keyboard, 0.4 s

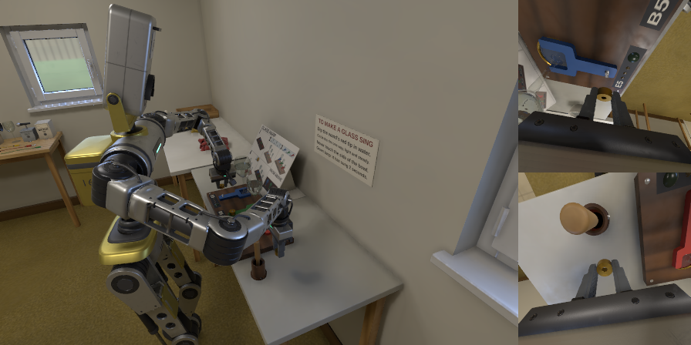R 36 667 712, -1 100 0, -36 0 93, 26. L -205 643 1131, -18 88 44, -93 0 -38, 26. Base. Camera 746, -2 46 89, 100 5 0

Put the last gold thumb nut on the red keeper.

R> a39 r35 w84 q30 l1 x10 L> r4 x10
